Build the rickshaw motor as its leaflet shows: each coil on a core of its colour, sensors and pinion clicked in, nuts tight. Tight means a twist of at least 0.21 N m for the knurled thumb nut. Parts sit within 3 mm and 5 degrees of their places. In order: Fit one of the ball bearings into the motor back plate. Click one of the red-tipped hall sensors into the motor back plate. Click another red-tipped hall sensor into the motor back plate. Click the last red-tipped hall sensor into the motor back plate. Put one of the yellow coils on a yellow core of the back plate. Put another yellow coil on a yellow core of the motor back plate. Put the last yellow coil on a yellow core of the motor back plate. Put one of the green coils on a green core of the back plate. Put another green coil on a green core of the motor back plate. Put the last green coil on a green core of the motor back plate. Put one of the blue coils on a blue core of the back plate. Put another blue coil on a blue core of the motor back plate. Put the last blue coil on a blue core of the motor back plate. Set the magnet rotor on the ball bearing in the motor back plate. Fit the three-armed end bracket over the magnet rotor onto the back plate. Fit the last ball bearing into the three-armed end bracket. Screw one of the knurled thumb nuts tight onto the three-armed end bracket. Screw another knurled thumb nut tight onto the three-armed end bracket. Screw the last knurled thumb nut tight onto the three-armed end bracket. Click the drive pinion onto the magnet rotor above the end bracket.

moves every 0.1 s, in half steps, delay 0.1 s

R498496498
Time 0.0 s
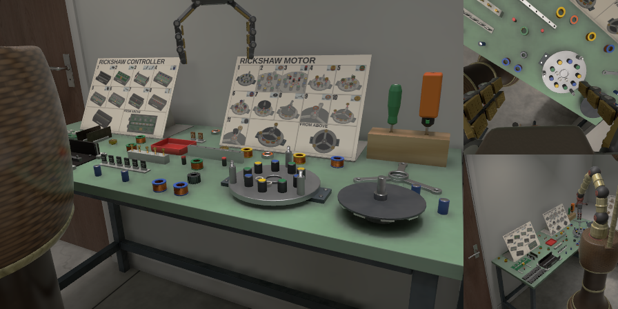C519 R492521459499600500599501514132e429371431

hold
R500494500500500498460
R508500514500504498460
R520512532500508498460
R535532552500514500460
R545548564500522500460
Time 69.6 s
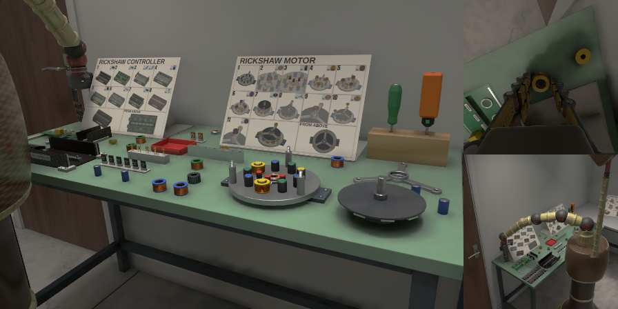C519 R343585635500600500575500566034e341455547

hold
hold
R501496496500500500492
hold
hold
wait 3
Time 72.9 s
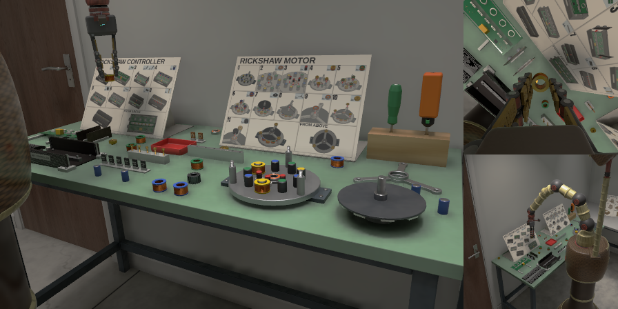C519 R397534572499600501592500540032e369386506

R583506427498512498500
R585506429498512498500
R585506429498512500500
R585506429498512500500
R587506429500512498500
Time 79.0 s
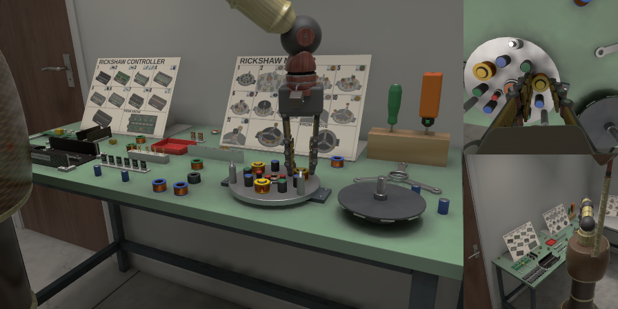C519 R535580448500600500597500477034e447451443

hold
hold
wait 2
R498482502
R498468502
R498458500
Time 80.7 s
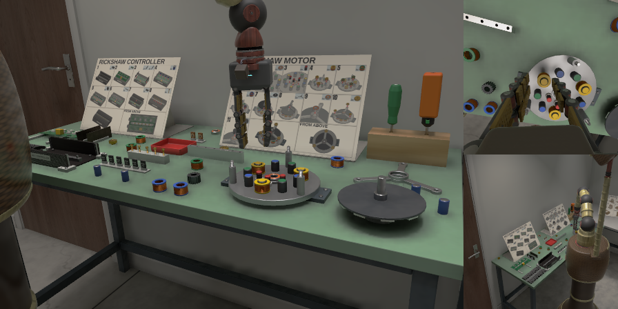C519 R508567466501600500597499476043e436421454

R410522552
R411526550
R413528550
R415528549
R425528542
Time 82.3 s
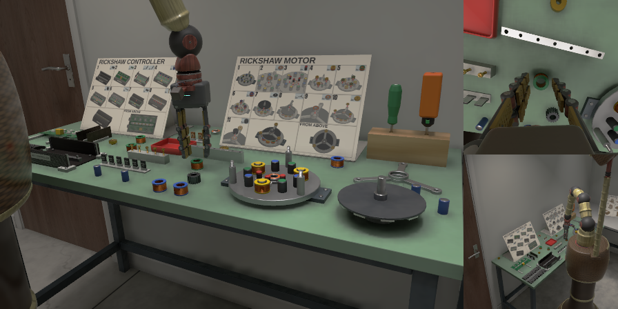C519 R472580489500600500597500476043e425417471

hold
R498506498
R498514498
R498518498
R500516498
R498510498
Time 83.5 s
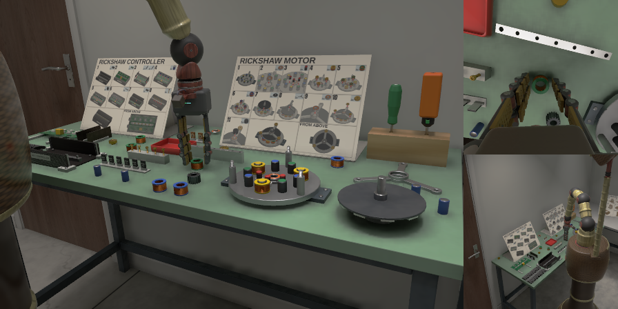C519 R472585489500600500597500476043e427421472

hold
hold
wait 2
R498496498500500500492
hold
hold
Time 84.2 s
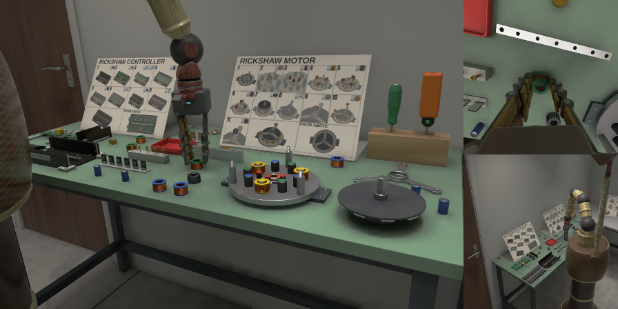C519 R472584489500600500597500476032e427421472

hold
hold
hold
hold
R498482498
R503464493
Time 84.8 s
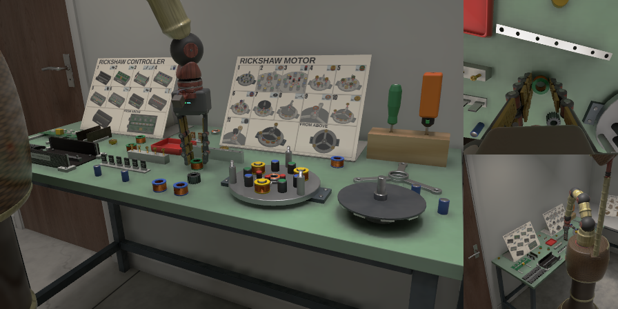C519 R472584489500600500597500476032e427421472

R519442477
R535430458
R554436441
R567452429
R574472423
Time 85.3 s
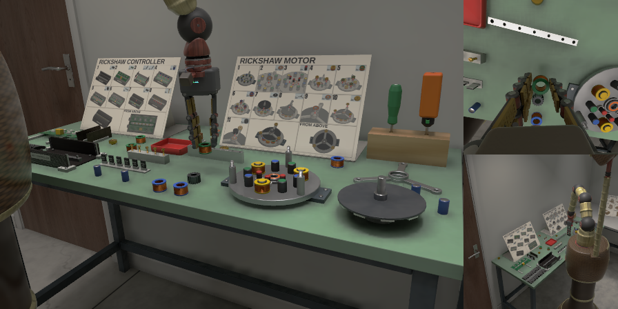C519 R483569477500600500597500476032e427411462

R576486421498498500500
R574496421
R570500422
R558504434
R542506451
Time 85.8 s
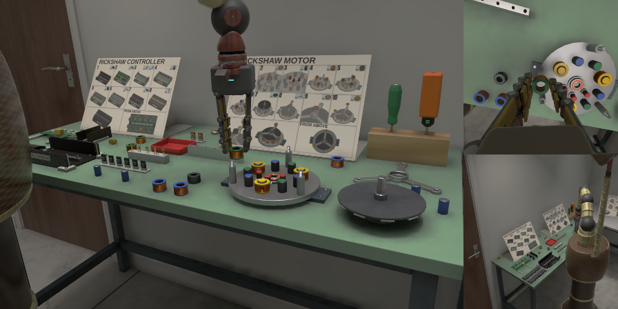C519 R502568457499600500597501477032e435418449

R521510474
R505512493
R498508500
hold
hold
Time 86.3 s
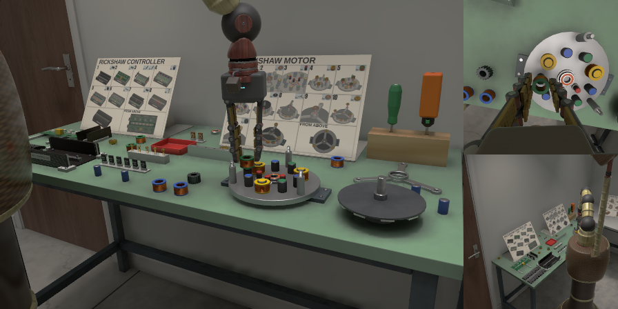C519 R505571453500600500597500476032e436422447

R498498500
R498500502
hold
R498500500
R498504500
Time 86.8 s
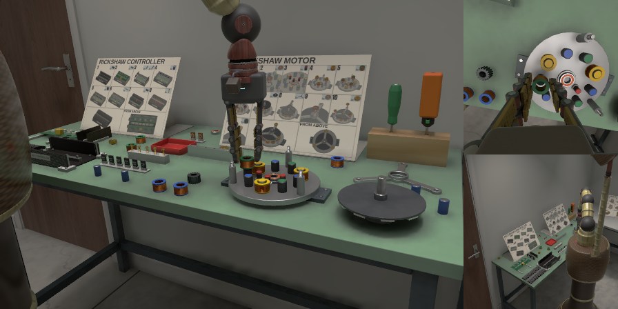C519 R505572454500600500597500476032e437422447

R498508500
R498512500
R498518500
R498520500
R498518500
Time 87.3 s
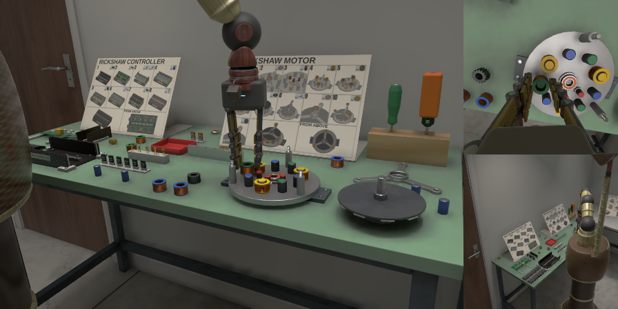C519 R505577454500600500597500476032e438426447

R498512500
R498506500
hold
hold
R498498500500500500510
R498498500500500500504
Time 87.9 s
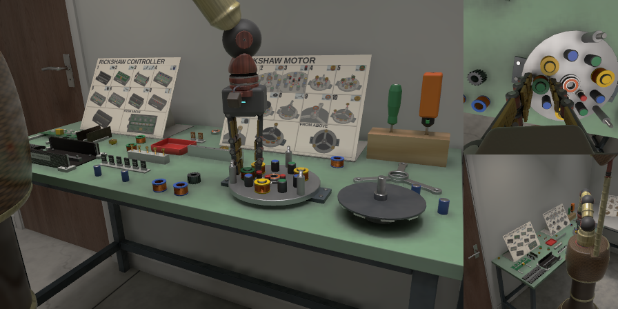C519 R505579454500600500597500476032e438428447

hold
hold
hold
hold
hold
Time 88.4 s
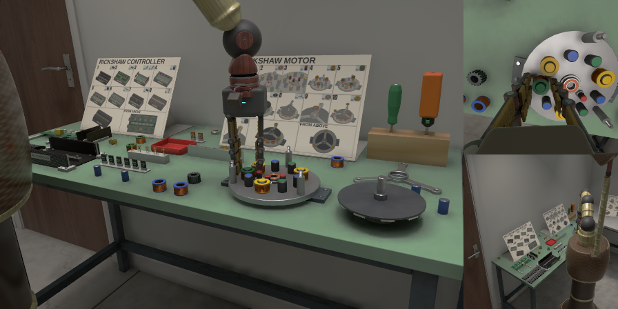C519 R505579454500600500597500476036e438428447

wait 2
R498484498
R498468500
R498450500
R496444499
R493456503
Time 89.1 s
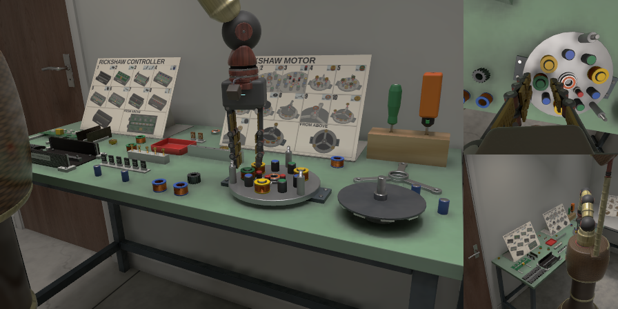C519 R505572454500600500597500476036e436421447

R486476511500502500506
R466488528502512500500
R448488545502522500500
R431490560500530500500
R424488569500534500500
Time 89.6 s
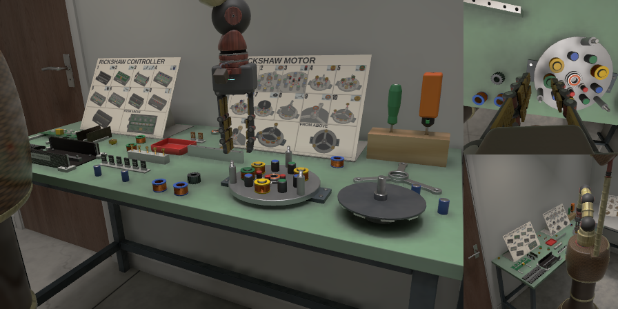C519 R497567461500600500594500465042e431413453

R417490570500536500500
R420490568500538500500
R420492568502536502500
R422492568502536502500
R422492568502536502500
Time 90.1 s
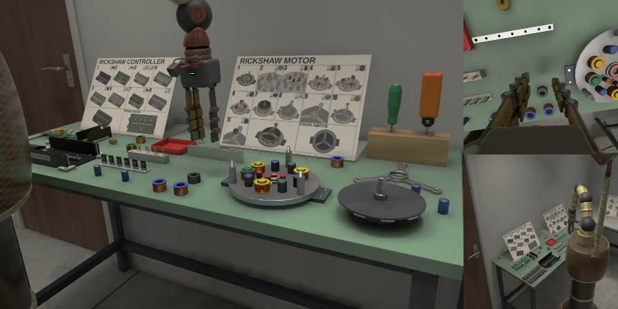C519 R478565479501600499579499438042e423407463

R420492568502536502500
R420494568502536500500
R420494566502536500500
R420496566502536500500
R420496566502538502500
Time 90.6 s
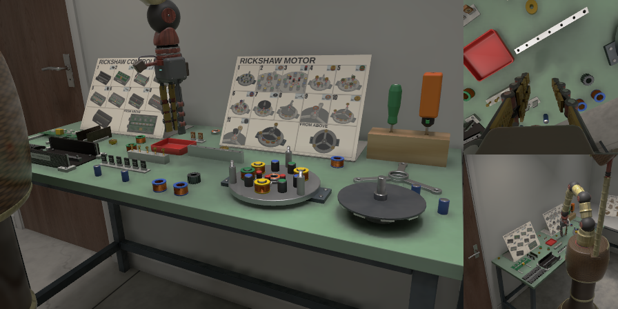C519 R455564500501600499551499414042e410401479

R420500568504536503500
R418504566504536501500
R418508564502536500500
R420512566502536502500
R418518564502536502500
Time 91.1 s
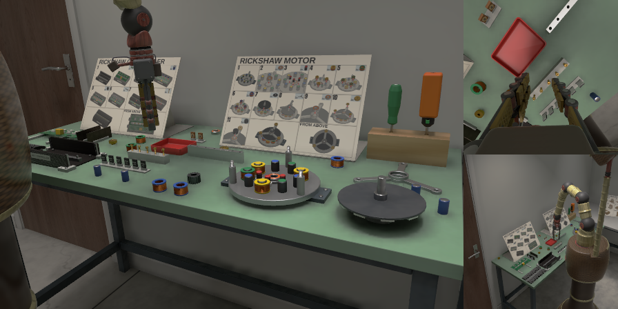C519 R434566518501600499518499402042e399401492

R421526560502536502500
R429536553502536500500
R440544545502532500500
R462540527504520501500
R484530511504510501500
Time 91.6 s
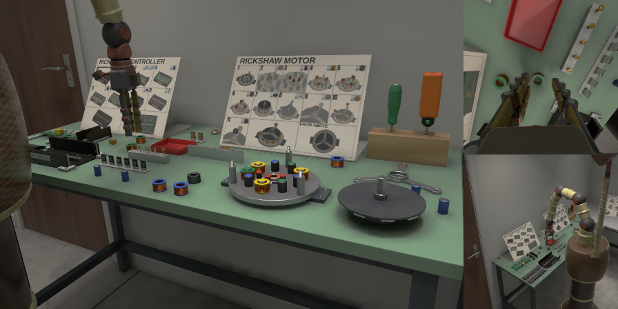C519 R415575533501600499487499401042e391408505

R496514499
hold
hold
R498496498500500500500
hold
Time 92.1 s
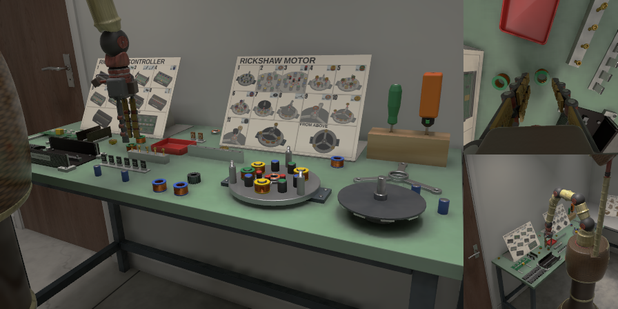C519 R414579534500600500484500401042e392410506

hold
R503500494
R505506493
R503522493
R499532496
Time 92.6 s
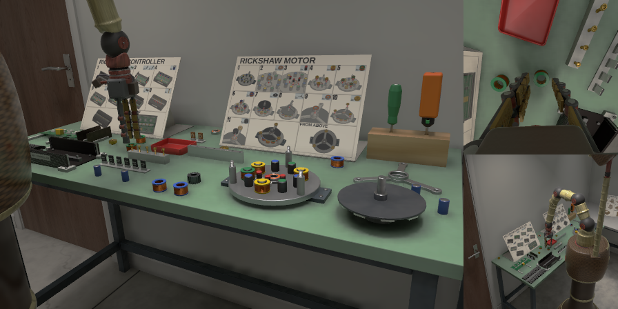C519 R415580533500600500484500401042e393413506

R496524497
hold
hold
R498494498500500500485
hold
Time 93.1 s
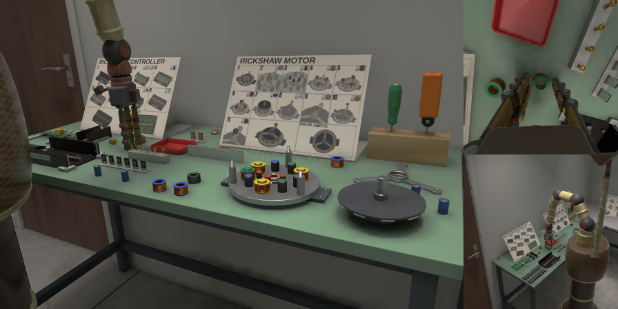C519 R415585533500600500484500401042e394415507

hold
hold
hold
hold
hold
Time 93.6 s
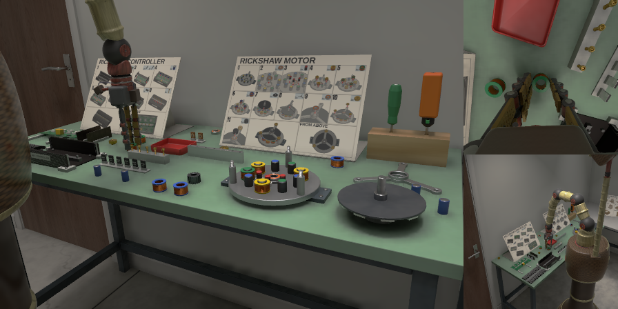C519 R415585533500600499484499401033e394415507

hold
R498496498502500500492
hold
hold
hold
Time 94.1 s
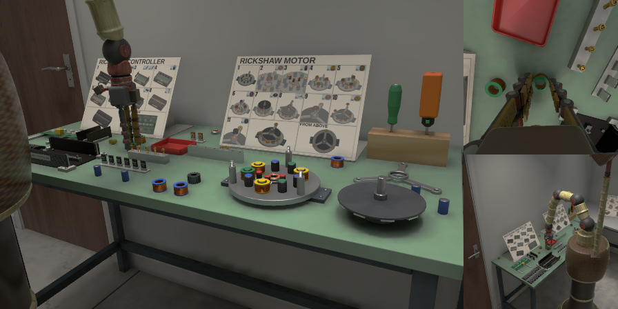C519 R415585533500600500484500401032e394415507

hold
hold
R498482498
R503466494
R520444483500506500500
R536432470500510500500
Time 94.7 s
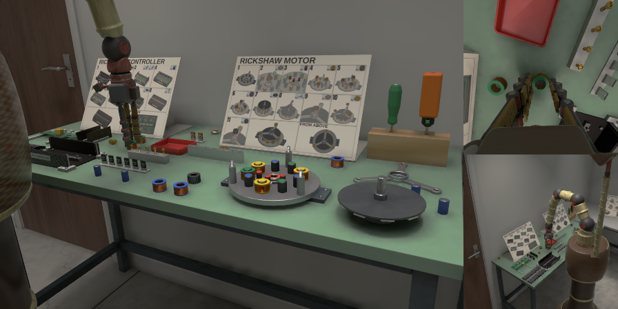C519 R415581533500600500484500401032e394412506

R559434456500514500500
R574446445498518500500
R580456442498520500500
R583464441498518500500
R585472439498518500500
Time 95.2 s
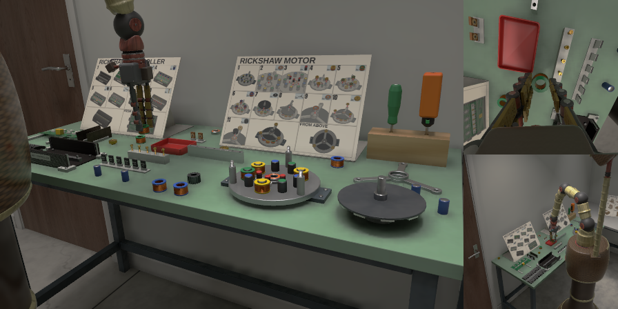C519 R432567522500600501471501404032e400401492

R587474439498518500500
R589478442498518498500
R589482442498520498500
R591486442498520498500
R593486443498518498500
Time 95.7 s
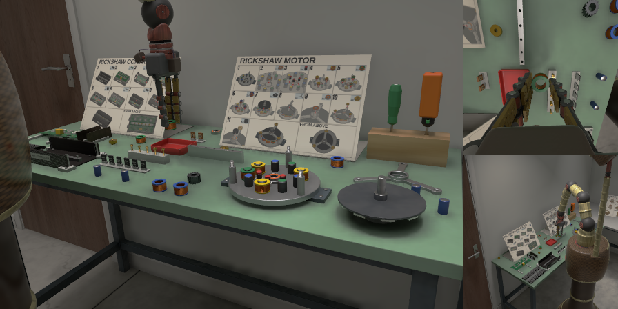C519 R455561506499600500455500411032e410400479

R591490442498518500500
R591490442500518498500
R591492442500518498500
R591492442498518498500
R590492444498518498500
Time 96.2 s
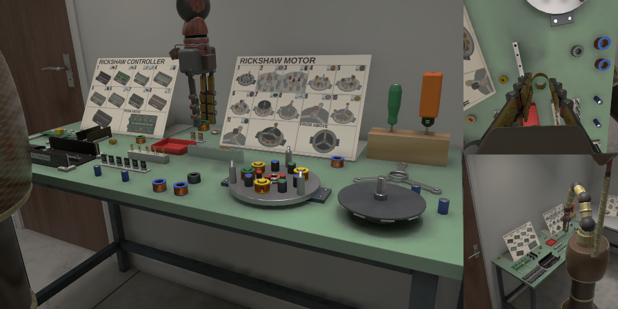C519 R483559489499600500439500421032e424406467

R590494444500520498500
R591494442500520498500
R589494440500518498500
R587494439498518498500
R587496441498518498500
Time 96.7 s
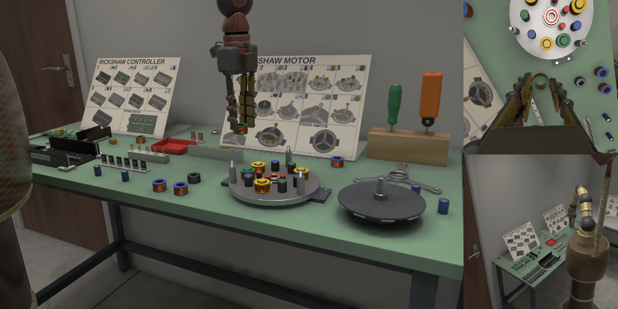C519 R507558473499600500426500433032e434417457

R587504441500518498500
R582514443500518498500
R568536452
R552552465498504498500
R526552481
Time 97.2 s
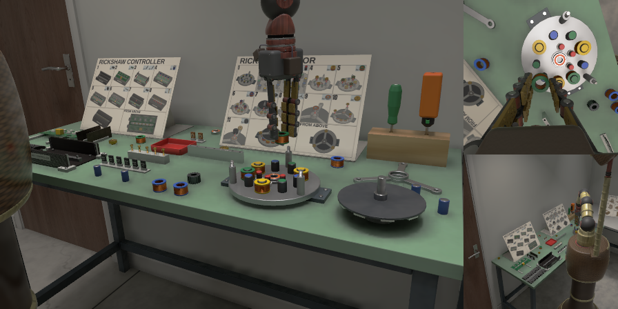C519 R529565459499600500417499444032e444437449

R507534495
R498514502
hold
hold
hold
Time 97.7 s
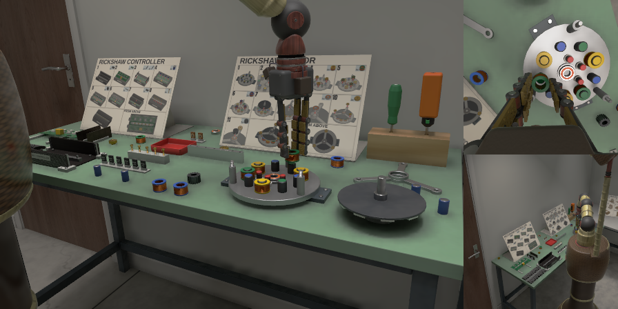C519 R531571457500600500417500444032e445441449

hold
hold
hold
R496496501
hold
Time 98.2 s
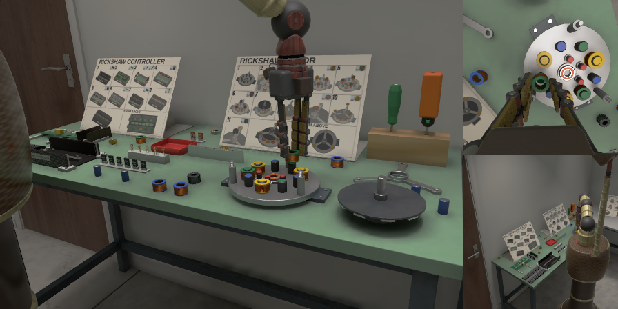C519 R532572458500600500417500444032e445441449

hold
hold
R498500500
R496504499
R496506499
R498506498
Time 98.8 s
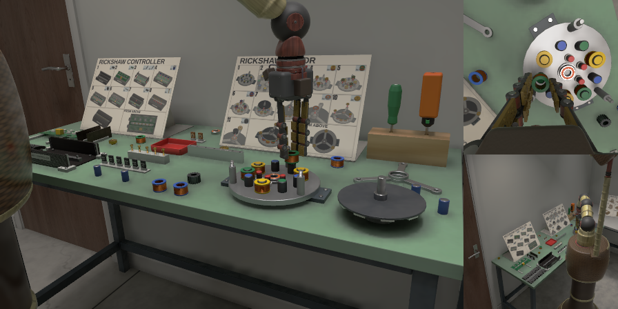C519 R531573458500600500417499444032e445442449

R498512498
R496518499
R496520499
R498518500
R498512500
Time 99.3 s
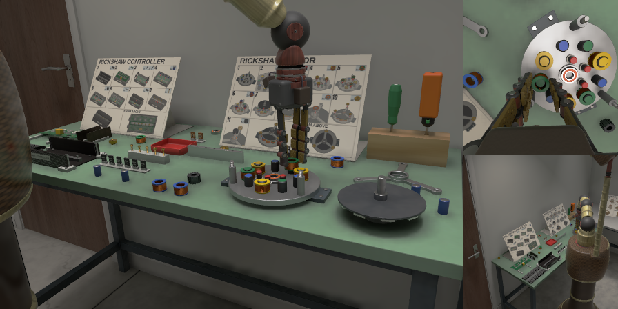C519 R531578458500600500417499444032e446446449

R498506500
R498500500
hold
hold
R496500499500500500510
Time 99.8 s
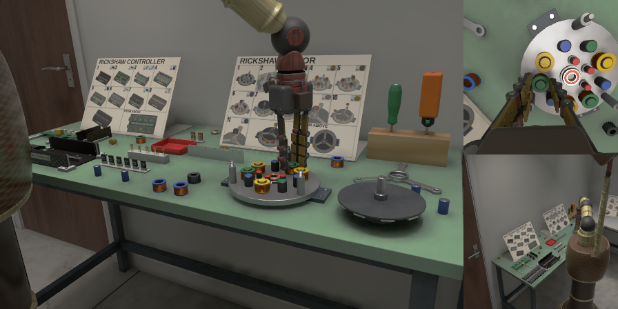C519 R531580458500600500417500444032e446448449

R496500499500500498505
hold
hold
hold
hold
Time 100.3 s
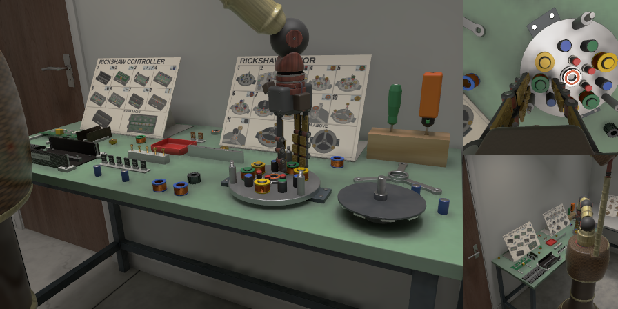C519 R531580458500600500417500444042e446448449

hold
hold
hold
hold
hold
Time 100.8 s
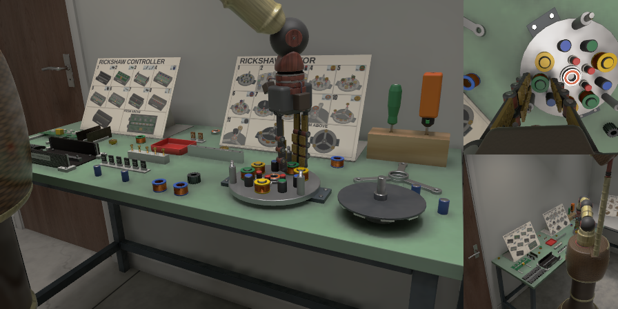C519 R531580458500600500417500444037e446448449

hold
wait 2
R498480500
R498462500
R496432501
R489412506500502502506
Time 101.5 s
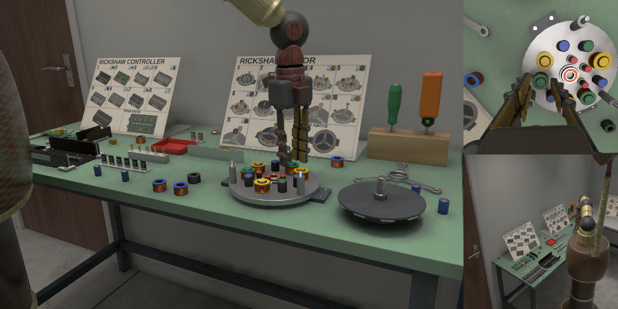C519 R531573458501600500417500444037e445441449

R469408525500510500500
R443424544500518500500
R425450561500522502500
R418472568502522502500
R415488571502524502500
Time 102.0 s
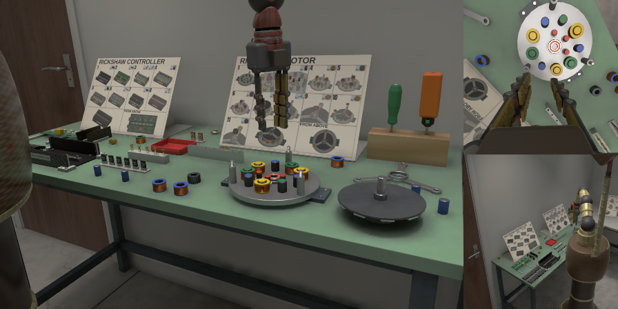C519 R519557469501600500410501456041e438422454

R413494571500524502500
R411498568500524502500
R412500566502524502500
R412500566502524500500
R412504566502524500500
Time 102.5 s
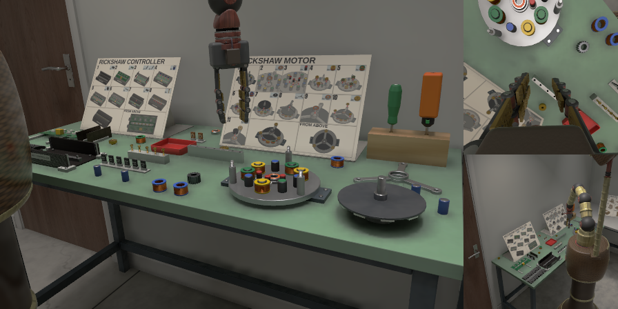C519 R496557488501600499403500477043e428410465

R412506566502522502500
R414506567502522502500
R413506569502524500500
R411508568502524502500
R414508567502524502500
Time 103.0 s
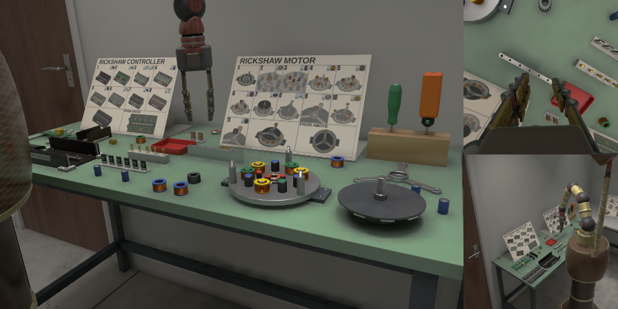C519 R470559509500600499400500501043e415404480

R416510567502524500500
R414510567502524500500
R413510569502522500500
R413510569502522502500
R415512569502520502500
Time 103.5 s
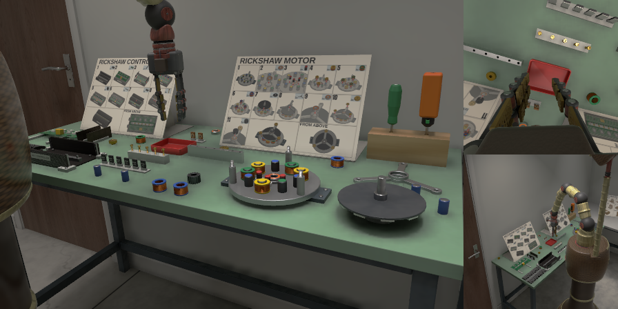C519 R447563529500600499403501523043e404404493

R416512567502512500500
R416514567502504500500
R418520568
R420528566
R425542559
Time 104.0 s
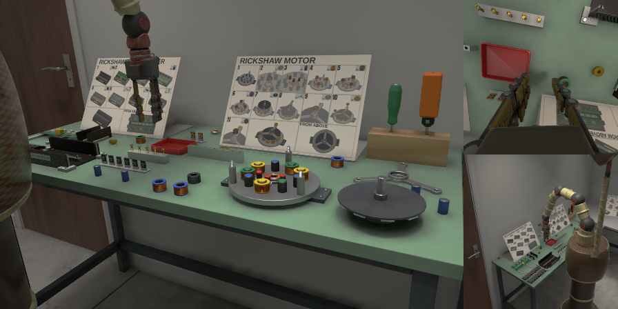C519 R425569548501600499404501529043e393408507

R438550549
R462546529
R483532513
R496516501
R499502496
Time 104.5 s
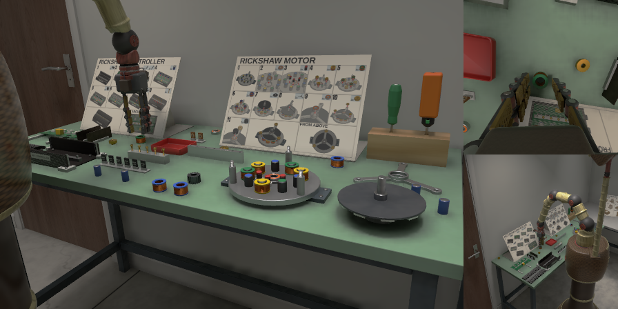C519 R416580556500600499404501529043e389416515

hold
hold
R498506498
R500516498
R498522498
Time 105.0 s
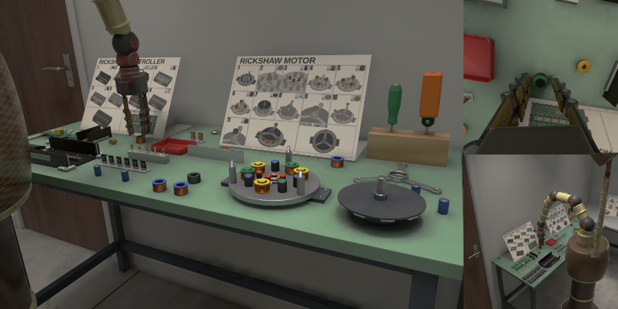C519 R416582555500600500404500529043e390418515

R498518498
R498508498
hold
hold
R498498498500500500484
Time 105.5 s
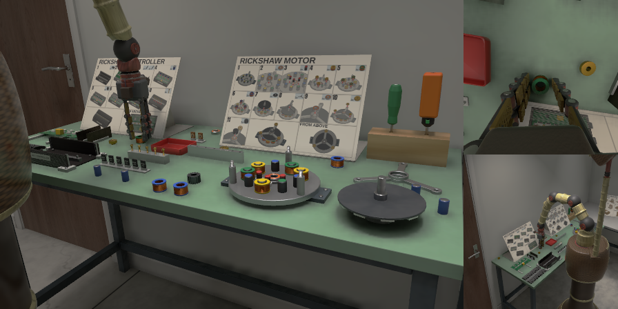C519 R416585555500600500404500529043e390421516

R498498498
hold
hold
hold
hold
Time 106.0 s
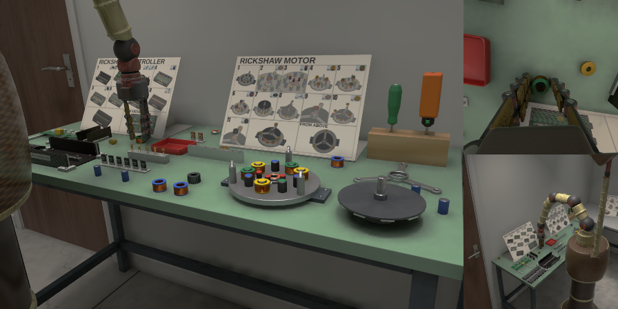C519 R416585555500600500404500529037e390421516

hold
hold
hold
R498496498500500500490
hold
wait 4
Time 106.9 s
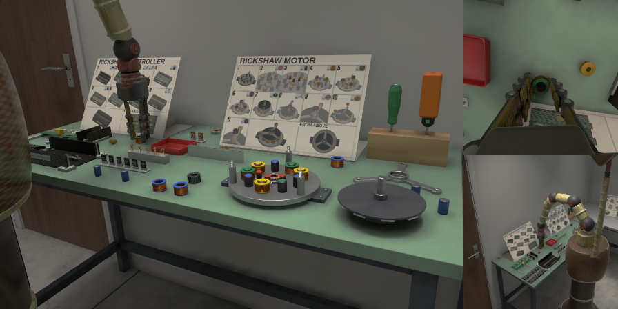C519 R416585555500600499404500529033e390421516

hold
hold
hold
R501496496
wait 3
R498480498
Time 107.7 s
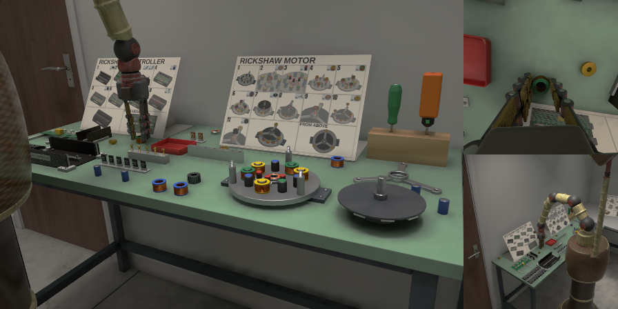C519 R417585555500600499404500529033e391421516

R501464494
R517446477502506500500
R535438456500512500500
R555442439500516500500
R563454427498520500500
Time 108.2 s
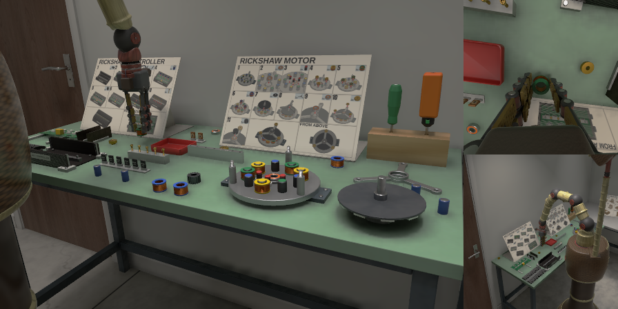C519 R420575550500600500406500533033e392412510

R566466421498520500500
R568470422498520500500
R567472419498520500500
R569474420500520500500
R567476417500520500500
